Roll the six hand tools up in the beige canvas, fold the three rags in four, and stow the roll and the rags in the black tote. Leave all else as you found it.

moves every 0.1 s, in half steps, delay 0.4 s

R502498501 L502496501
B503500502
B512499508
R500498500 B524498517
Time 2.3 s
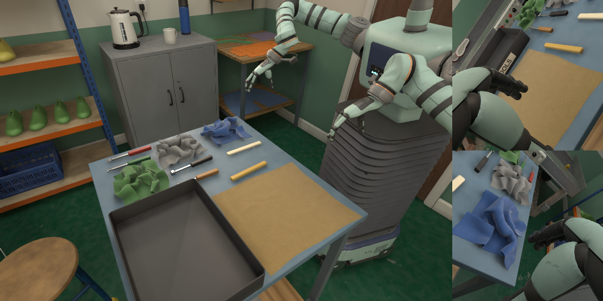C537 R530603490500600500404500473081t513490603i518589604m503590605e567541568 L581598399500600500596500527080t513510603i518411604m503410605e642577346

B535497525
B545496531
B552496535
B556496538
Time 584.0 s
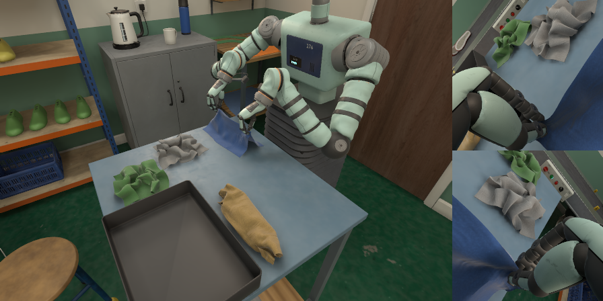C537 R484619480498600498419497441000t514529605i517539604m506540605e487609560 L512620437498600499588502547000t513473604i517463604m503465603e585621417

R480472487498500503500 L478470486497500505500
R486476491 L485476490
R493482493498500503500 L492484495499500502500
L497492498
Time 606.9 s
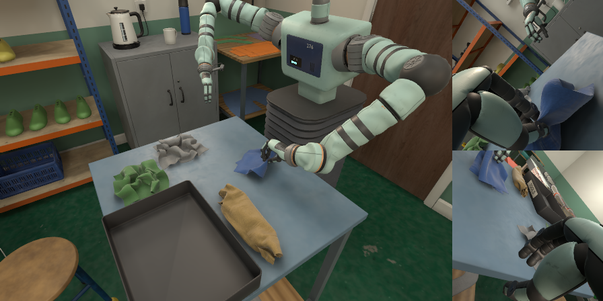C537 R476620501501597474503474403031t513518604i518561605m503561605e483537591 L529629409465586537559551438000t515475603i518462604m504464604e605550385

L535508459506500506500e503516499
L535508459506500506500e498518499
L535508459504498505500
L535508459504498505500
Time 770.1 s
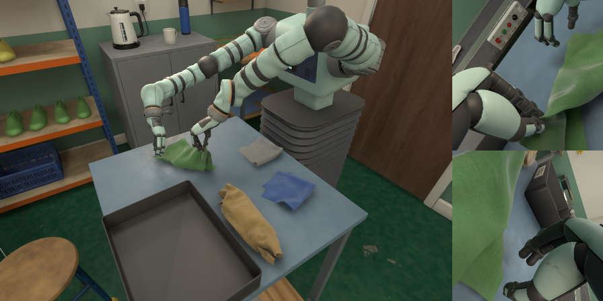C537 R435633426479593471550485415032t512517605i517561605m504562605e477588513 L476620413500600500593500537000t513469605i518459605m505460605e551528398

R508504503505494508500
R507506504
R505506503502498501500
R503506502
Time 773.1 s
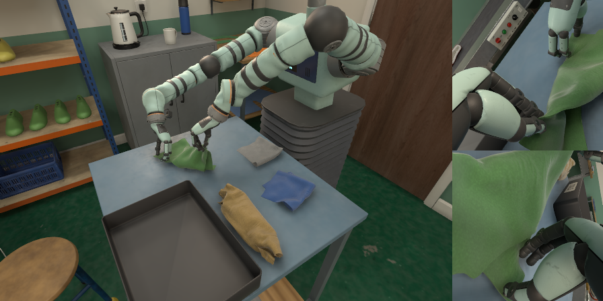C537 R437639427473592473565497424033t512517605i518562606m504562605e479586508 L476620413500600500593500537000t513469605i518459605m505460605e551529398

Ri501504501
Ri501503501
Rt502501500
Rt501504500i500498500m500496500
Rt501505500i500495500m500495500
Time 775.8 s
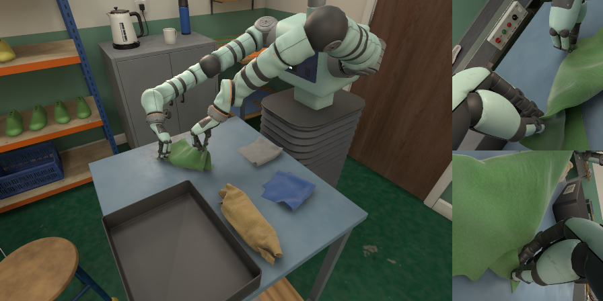C537 R437639427475593472566495425000t512535606i518550604m503543608e480585507 L476620413500600500593500537000t513469605i518459605m505460605e551529398

hold
R500504507
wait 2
R502504508
hold
R500504507
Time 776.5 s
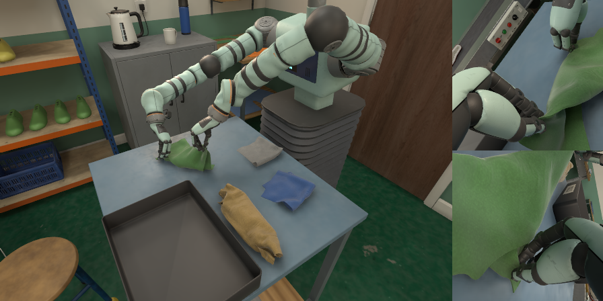C537 R436639427475593472566495425000t512535605i517550604m503544608e480585507 L476619413500600500593500537000t513469605i518459605m505460605e551529398

hold
R502504508
hold
R502502508
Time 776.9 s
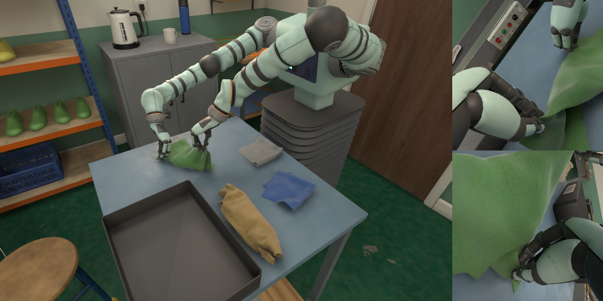C537 R436639428475593472566495425000t512535605i517550604m503544608e479585507 L476620413500600500593500537000t513469605i518459605m505460605e551529398

hold
R503500507
hold
hold
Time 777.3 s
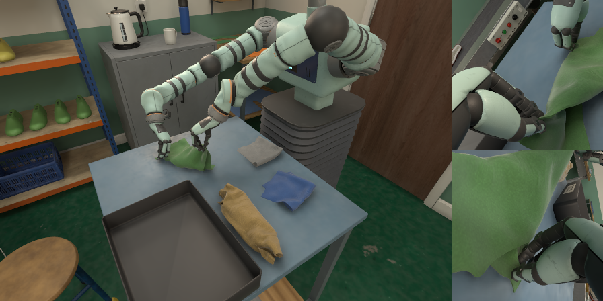C537 R436639428475593472566495425000t512535605i517549604m503544608e479585507 L476620413500600500593500537000t513469605i518459605m505460605e551529398

hold
R504492505 L502494501
R504484505 L500490500
R506476506t502528486i500490496m502485492 L500488500
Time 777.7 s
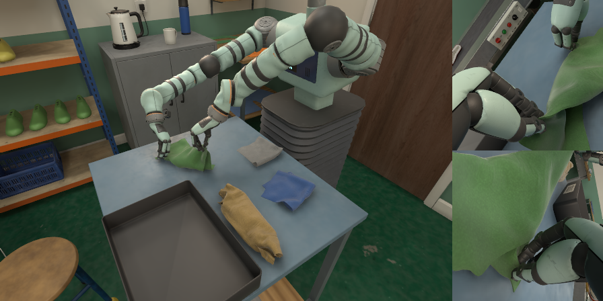C537 R436639428475593472566495425000t512535605i517549604m503544608e479586508 L476620413500600500593500537000t513469605i518459605m505460605e551529398

R506472506t501517492i500494498m500499500 L500486500
R506470506t500511495i499496499m500503502 L500486500
R506470506 L500484500
R506468506m500501501 L499484497499500502500
R505466508498502499500 L496482495
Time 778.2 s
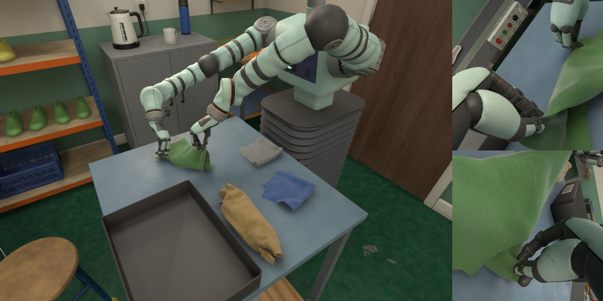C537 R436637428475593472566496425000t514541604i518551604m504531601e478586510 L476618412500600500593500537000t513469605i518459605m505460605e551528398

R504460512499504497500e493498515 L493476493499500502500
R504452517501504498500t501510496 L492470490498500503500
R504450517501504498500 L490468489499500506500
R503450518499506497500 L489468488499500506500
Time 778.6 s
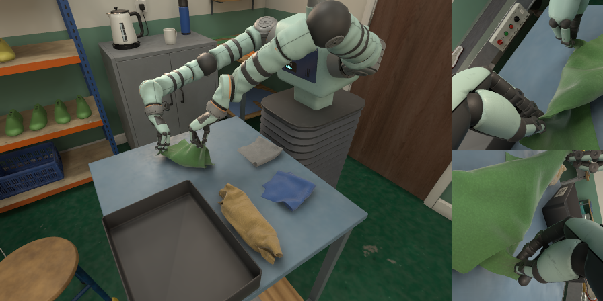C537 R436631429475593472566496425000t513542603i518553604m504533602e475585513 L475615412500600500593501537000t513469605i518459605m505460605e552526399

R502448515499506497500 L488468485498500503500
R502448515499504497500 L490468486498500503500
R504448517499506497500 L489468488499500506500
R504448517499506497500 L487466490
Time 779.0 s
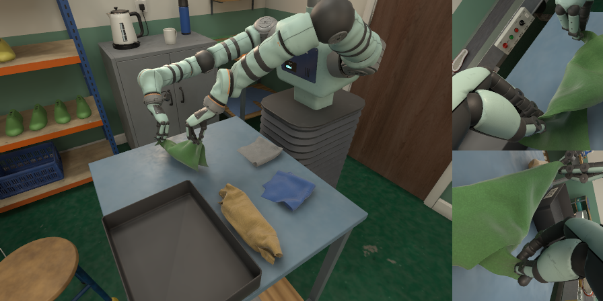C537 R436621432475593473564495423000t513542603i517553604m504532602e473584519 L473610410497600499593503537000t513469605i518459605m505460605e554524398

R504450517499506497500 L486464489498502503500
R506450518500508496500 L486464489497502505500
R507450516500510496500 L485464491499502506500
R509450515499510494500 L482460491499504506500
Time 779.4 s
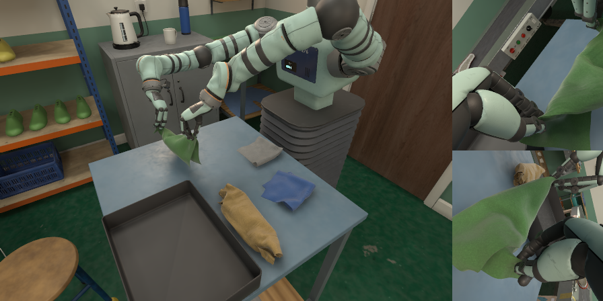C537 R436610435476593474560493420000t513542603i517554605m504532602e470580524 L469603406494600497593507537000t513469605i518459605m505460605e556522398

R508448517499510494500 L481460493497504505500
R508448517499510494500 L481460493498504503500
R509450515500510493500 L481458493500506504500
R509452515500510493500 L481460493499506506500
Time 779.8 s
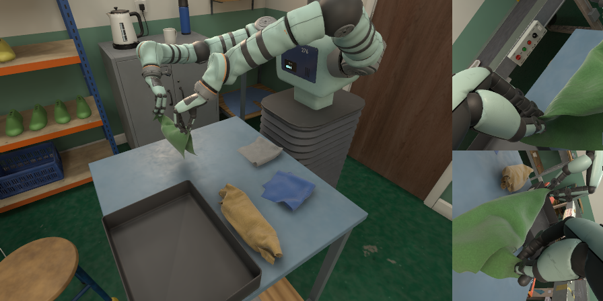C537 R437600438477594476554492416000t513542603i517554605m504532602e468576529 L465596404490599496593510536000t513469605i518459605m505460605e557520398

R509454515500510496500 L481462493499504506500
R508456514500508496500 L484466495498504503500
R507466511500506496500 L490474496498502503500
R505478508499504497500 L495482497
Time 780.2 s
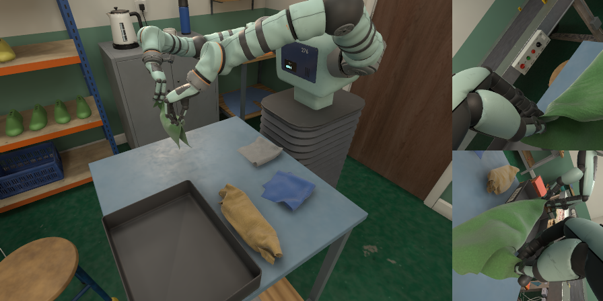C537 R439589442479595477547489412000t513542603i517554605m504532602e466573532 L461587402487599496594513532000t513469605i518459605m505460605e557520398

R504488505 L498490499
hold
hold
hold
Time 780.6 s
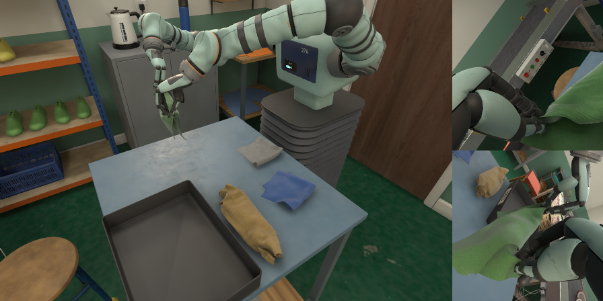C537 R440581445481596478541488410000t513542603i517554605m504532602e465569535 L457581400484599495594517529000t513469605i518459605m505460605e557520398

hold
hold
L503496502
hold
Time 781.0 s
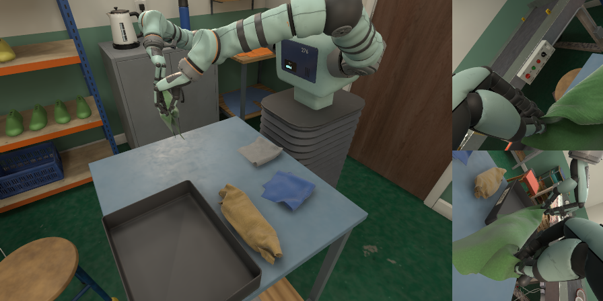C537 R440580445481596478540487409000t513542603i517554605m504532602e465568535 L456580400484599495594517529000t513469605i518459605m505460605e557520399

R503496499500502500500
L504496500
hold
hold
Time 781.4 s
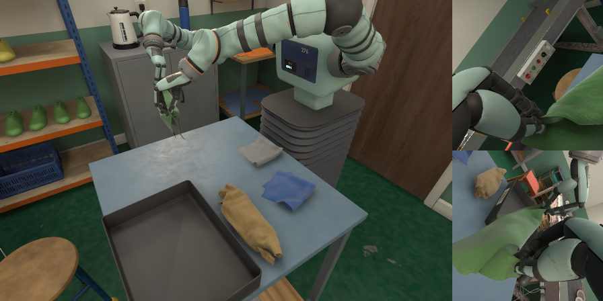C537 R440580445481596478540487409000t513542603i517554605m504532602e465568535 L456580400484599495594517529000t513469605i518459605m505460605e557520399

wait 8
R505490496498500499500 L504502500
R509484489497502498500 L507506500
R513476480495504497500e504500474 L510512499
R516468474496504495500 L510516499500502500500
